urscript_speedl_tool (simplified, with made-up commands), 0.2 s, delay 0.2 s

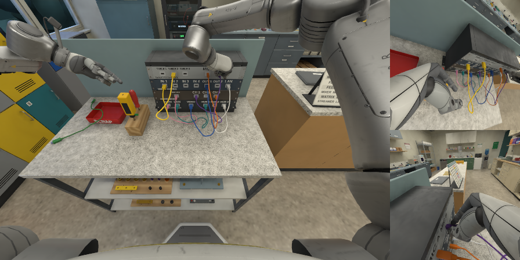R 126 287 626, 7 80 59, 99 0 -12, 1, tips 16 35 134, 18 57 136, 7 49 67, -11 46 60. L -311 250 489, 85 42 -31, 0 -59 -81, 12, tips 15 -31 134, 17 -70 135, 7 -47 80, -11 -43 71. Base. Head 0 48. Camera 1412, 0 74 67, 100 0 0

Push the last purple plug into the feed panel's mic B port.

right: speedl(in_tool([0.000, 0.003, 0.001, 0.00, 0.00, 0.00]), a=5)
right: rq_move(255)
right: set_thumb([0.000, 0.005, -0.005])
right: set_index([0.000, 0.000, 0.000])
right: set_middle([0.000, 0.000, 0.000])
right: set_ring([0.000, 0.000, 0.000])
left: speedl(in_tool([0.000, 0.000, 0.000, 0.00, 0.00, 0.00]), a=5)
left: rq_move(226)
left: set_thumb([0.000, 0.000, 0.000])
left: set_index([0.000, 0.000, 0.000])
left: set_middle([0.000, 0.000, 0.000])
left: set_ring([0.000, 0.000, 0.000])
set_base([0.000, 0.000, 0.00])
set_head([0.00, 0.00])
